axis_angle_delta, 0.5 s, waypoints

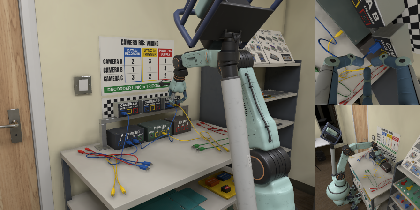R 570 -113 1047, 39 -16 -91, 36 -88 31, 18, tips 0 -17 132, 14 9 133, -15 8 133. Base. Camera -403 773 1296, 77 -61 -20, -62 -79 0

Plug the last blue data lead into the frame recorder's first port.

position: -4.4 3.1 -0.5; rotation: -0.17 0.38 0.91 17.4; gripper: 1.8; thumb: 0.0 0.0 0.1; index: 0.0 0.0 0.0; middle: -0.1 0.0 -0.1
base: 0.0 0.0 0.0
